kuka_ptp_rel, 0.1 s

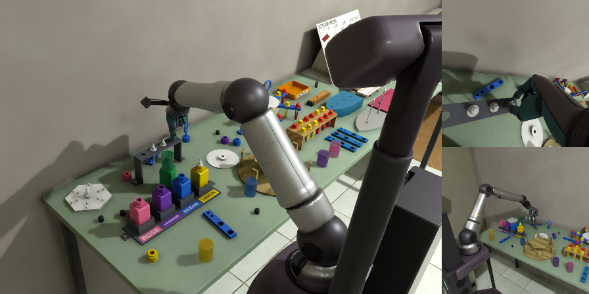R joints -6 42 -23 74 -2 34 29, 702 -132 119, -1 1 -100, 81 -58 -1, 0, tips 15 35 124, 17 57 126, 7 44 71, -10 40 63, -21 39 57. Torso joints 605. Base. Camera -188 667 880, 54 -63 -56, -74 -67 5

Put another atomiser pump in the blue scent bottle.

PTP_REL {A1 0.03, A2 -1.15, A3 -0.02, A4 -1.43, A5 -0.08, A6 2.47, A7 -0.44}
GRIP(0.6)
SET_index({index_x -0.3, index_y -1.1, index_z -1.0})
